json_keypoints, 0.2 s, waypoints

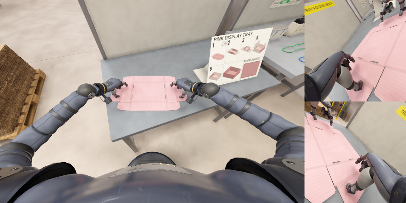R 536 -163 30, 27 19 -95, 76 56 33, 50, tips 17 2 122, 15 91 125, 6 44 74, -10 40 66, -22 39 59. L 545 180 29, 27 -19 -94, -76 56 -33, 46, tips 14 -6 122, 15 -92 126, 6 -44 74, -10 -40 66, -21 -39 60. Base. Camera 118 -1 554, 55 -1 -84, -2 -100 0
{"right": {"points": [504.5, -185.9, 143.6, 509.6, -182.9, 18.6, 563.1, -143.3, 41.6], "thumb": [16.6, 1.9, 122.2], "index": [15.3, 91.2, 125.3], "middle": [6.2, 43.6, 74.1], "ring": [-9.7, 40.3, 65.8], "little": [-21.6, 39.0, 59.4]}, "left": {"points": [513.0, 202.7, 142.3, 520.2, 199.0, 18.1, 570.7, 161.8, 39.8], "thumb": [14.3, -6.4, 122.3], "index": [15.3, -91.5, 125.7], "middle": [6.1, -44.0, 73.9], "ring": [-9.8, -40.2, 66.1], "little": [-21.3, -39.3, 59.8]}, "base": [0.0, 0.0, 0.000]}

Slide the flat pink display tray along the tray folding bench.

{"right": {"points": [479.7, -194.1, 133.1, 480.5, -193.1, 6.3, 543.2, -147.9, 33.5], "thumb": [18.7, -9.9, 120.8], "index": [15.4, 91.4, 125.3], "middle": [6.2, 43.6, 73.8], "ring": [-9.7, 40.4, 65.5], "little": [-20.9, 39.1, 59.5]}, "left": {"points": [500.0, 196.2, 133.1, 503.4, 193.2, 7.6, 560.3, 152.5, 32.0], "thumb": [19.1, 0.9, 122.5], "index": [15.4, -91.2, 126.0], "middle": [6.1, -43.2, 73.2], "ring": [-9.9, -40.2, 66.2], "little": [-20.8, -39.3, 60.3]}, "base": [-0.1, 0.0, 0.000]}
